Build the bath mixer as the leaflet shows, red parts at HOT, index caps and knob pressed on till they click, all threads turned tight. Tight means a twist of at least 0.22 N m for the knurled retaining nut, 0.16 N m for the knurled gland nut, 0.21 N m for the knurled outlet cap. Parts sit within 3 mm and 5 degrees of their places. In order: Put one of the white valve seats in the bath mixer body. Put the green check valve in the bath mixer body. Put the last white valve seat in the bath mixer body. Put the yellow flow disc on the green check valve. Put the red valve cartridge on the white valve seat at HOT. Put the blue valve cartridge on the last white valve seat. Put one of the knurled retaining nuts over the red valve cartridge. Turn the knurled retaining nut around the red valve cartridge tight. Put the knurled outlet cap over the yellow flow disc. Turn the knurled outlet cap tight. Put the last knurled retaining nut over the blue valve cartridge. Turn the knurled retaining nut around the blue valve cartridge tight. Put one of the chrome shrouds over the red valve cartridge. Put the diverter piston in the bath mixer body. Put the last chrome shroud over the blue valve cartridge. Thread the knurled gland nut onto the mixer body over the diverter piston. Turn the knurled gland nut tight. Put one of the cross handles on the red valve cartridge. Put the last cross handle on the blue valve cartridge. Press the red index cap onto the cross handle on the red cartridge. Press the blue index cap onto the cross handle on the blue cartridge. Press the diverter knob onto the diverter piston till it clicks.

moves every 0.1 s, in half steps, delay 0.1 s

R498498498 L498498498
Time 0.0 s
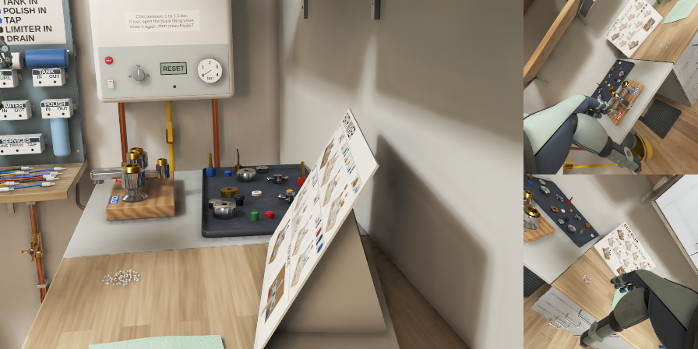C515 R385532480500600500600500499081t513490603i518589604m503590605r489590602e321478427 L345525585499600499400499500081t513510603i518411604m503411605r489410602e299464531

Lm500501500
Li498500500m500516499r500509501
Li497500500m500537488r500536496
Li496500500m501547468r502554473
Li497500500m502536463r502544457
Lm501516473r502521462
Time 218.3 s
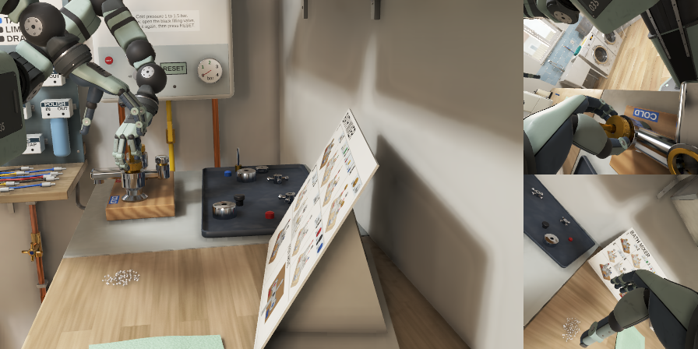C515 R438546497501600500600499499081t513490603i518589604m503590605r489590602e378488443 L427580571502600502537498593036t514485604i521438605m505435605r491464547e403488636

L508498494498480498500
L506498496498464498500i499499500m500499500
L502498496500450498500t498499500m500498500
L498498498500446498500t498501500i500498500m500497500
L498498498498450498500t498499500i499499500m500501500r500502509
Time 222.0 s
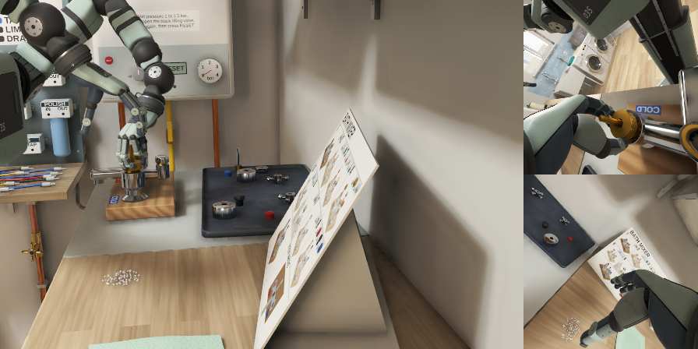C515 R438546496501600500600499499081t513490603i518589604m503590605r489590602e377488443 L430579568503600500550498587029t511484604i520438605m505445604r491464547e405488632

hold
hold
Li499514497
L492500506t500490498i500507499m500503499
L488498508502502502500t500501500i500500501m499500500
L486498508502504502500i500499500m500499500
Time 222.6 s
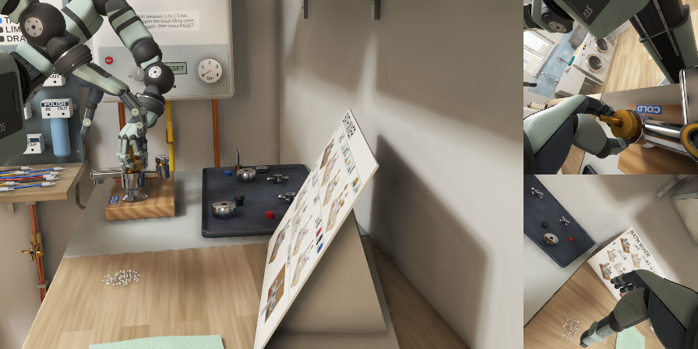C515 R438546496500600500600500499081t513490603i518589604m503590605r489590602e377488443 L430579568503600500550498587030t511484604i520437606m505445605r491464547e405488632

hold
Lt501500500i500500499m501499499
Lt501500500i500499500
Lt502504500i500495500m501495500r500500501
Lt503506500i500493500m501488500r500501504
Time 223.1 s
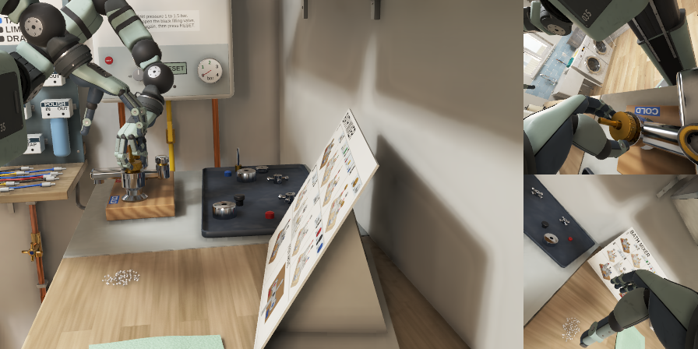C515 R438546496500600500600500499081t513490603i518589604m503590605r489590602e377488443 L429579569503600501551498586036t510487604i520435606m505442605r491464547e405487631

L496500504t503506500i500495500m501487500r500502505
Lt501503500i500499500m500492500r500502506
Lt500499500m500498500
Lt500497500m499502500r500500503
Lr500500502
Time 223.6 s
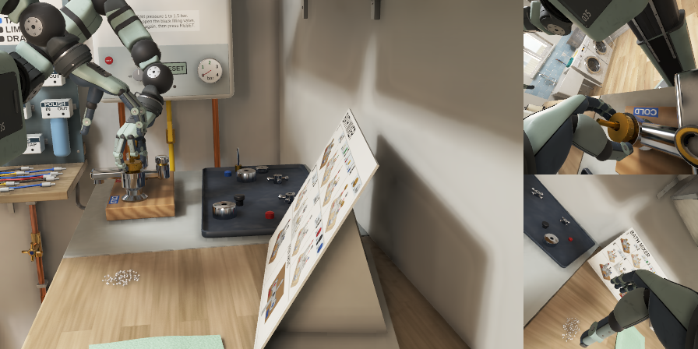C515 R438546497501600500600499499081t513490603i518589604m503590605r489590602e377488443 L428579569502600501551498586049t513492604i520431606m506430605r491466554e405487632

hold
hold
L498476502
L498450502
L502428506500498500500
L510420514500492500500t500502500i500498499m500498500
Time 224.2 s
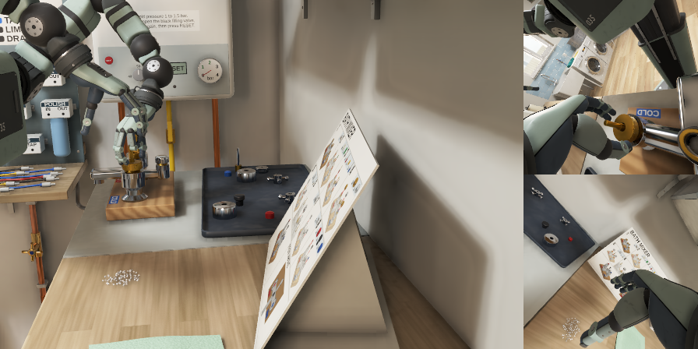C515 R438546496500600500600500499081t513490603i518589604m503590605r489590602e377488443 L429574569503600501551498586047t513490604i520431606m505431605r491466555e402485632

L536446540500480500500t500506500i500495499m500494500
L562484566500468500500t500507500i500493500m500493500
L578514580498462500500
L582532584498460500500
L582540584498460500500
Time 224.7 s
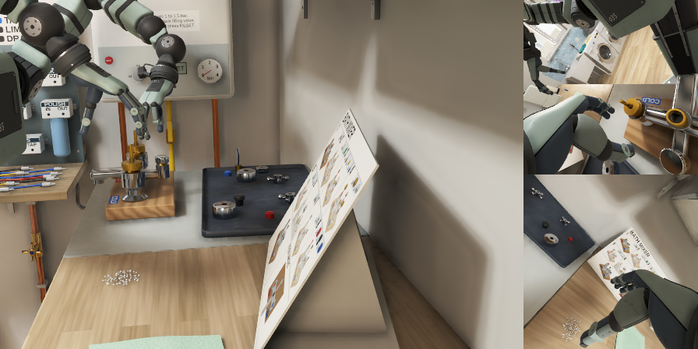C515 R438546496501600500600499499081t513490603i518589604m503590605r489590602e377488443 L441564582502600501531499595059t513496604i520424605m505425605r491466555e396485640

L580540582500460500500
L580540582500460500500
L580538582500460498500
L580540582500460498500
L580540582500460500500
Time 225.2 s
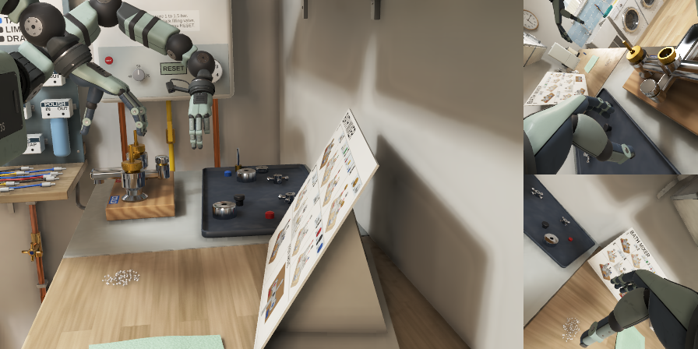C515 R438546497501600500600499499081t513490603i518589604m503590605r489590602e377488443 L464576605501600500493500600061t513497604i520424606m505424605r491466555e402496646

L580540582500460500500
L578540578500460498500
L572538570498464498500
L560536558498470498500
L540534538500480498500
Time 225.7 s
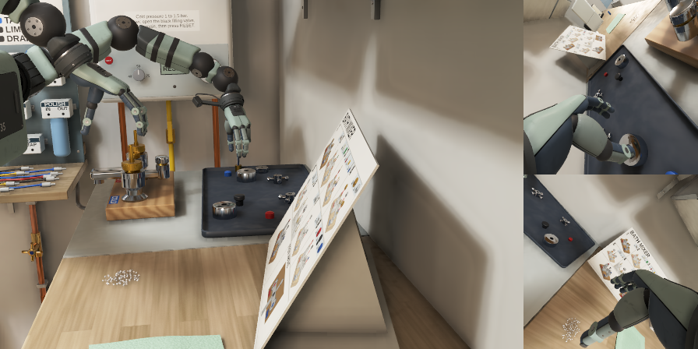C515 R438546497501600500600499499081t513490603i518589604m503590605r489590602e377488443 L486588627500600500457500590061t513497604i520424606m505424605r491466555e411512647

L522530522502488498500
L508518508
L502504500500498500500
hold
hold
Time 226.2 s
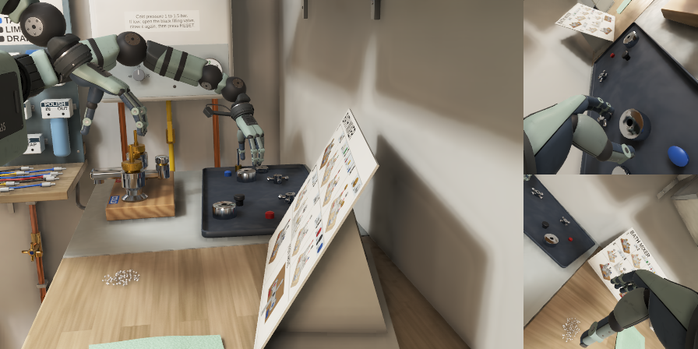C515 R438546497501600500600499499081t513490603i518589604m503590605r489590602e377488443 L492594634500600500447500585061t513497604i520424606m505424605r491466555e414520645

hold
hold
hold
L496496498
hold
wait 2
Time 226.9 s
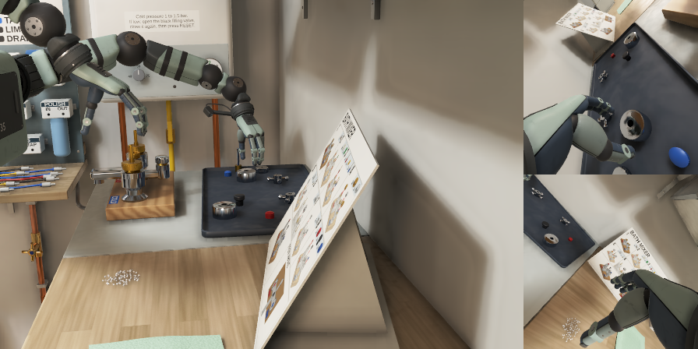C515 R438546497501600500600499499081t513490603i518589604m503590605r489590602e377488443 L492594633500600500447500585061t513497604i520424606m505424605r491466555e414520645

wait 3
L490516488
L484534480
L486538484
L492534492t500497500i500501500m500502500
L494522496t500494500i500504500m500505500
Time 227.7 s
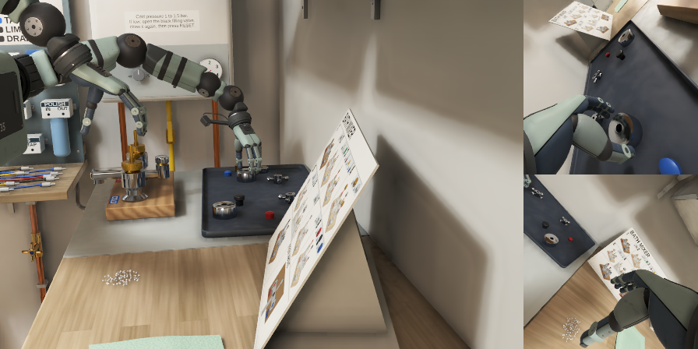C515 R438546497501600500600499499081t513490603i518589604m503590605r489590602e377488443 L490601630500600500447500585061t513497604i520424606m505424605r491466555e414521646

L496508498t500494500
Lt500495500i500504500m500505500
Lt500495500i500504500m500505500
L498498500t499500500i500504500m501500500
Lt500501500i500504500m500499500
Lt500496500i500501500m500502500
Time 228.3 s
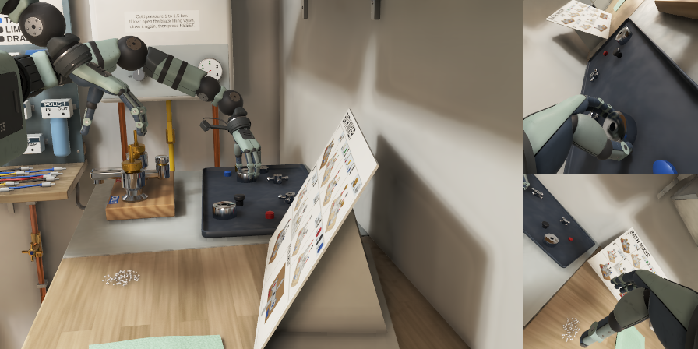C515 R438546497501600500600499499081t513490603i518589604m503590605r489590602e377488443 L490603630500600500447500585050t513492604i520429606m505429605r491466555e415523646

Lt501489500i500502500m500505500r500500499
Lt501482499i500505500m500508499r500500497
Lt501483498i499507500m500508499
Li499508499m500509498
Lr500500498
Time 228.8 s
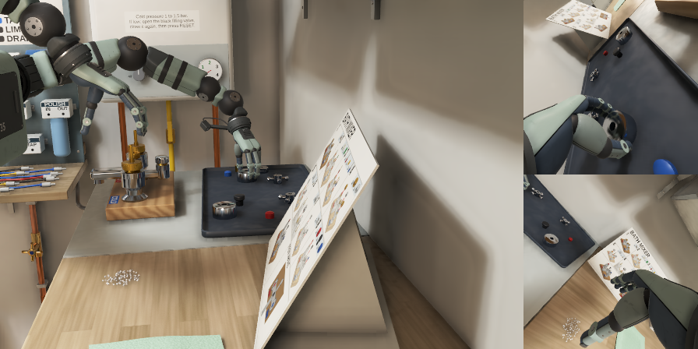C515 R438546497501600500600499499081t513490603i518589604m503590605r489590602e377488443 L490603630500600500447500585048t513490605i520430606m505430605r491466553e415523646

L496496498t501484498r500500498
L490478498500502500500r500500498
L480456498500506500500
L454436492500514500500r500499498e468452524
L426430484500524500500e452436530
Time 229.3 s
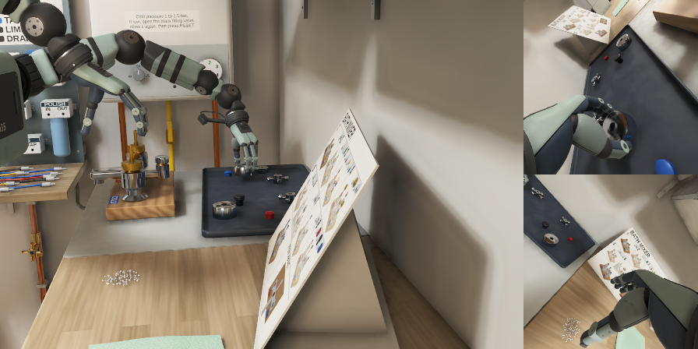C515 R438546497500600500600500499081t513490603i518589604m503590605r489590602e377488443 L487597630500600500450500587048t513490605i520430605m505430605r492466550e413519647

L406428480500532500500
L394432478500534500500r500499498
L390434478500536502500
L390436476500538502500
L392436476500538502500
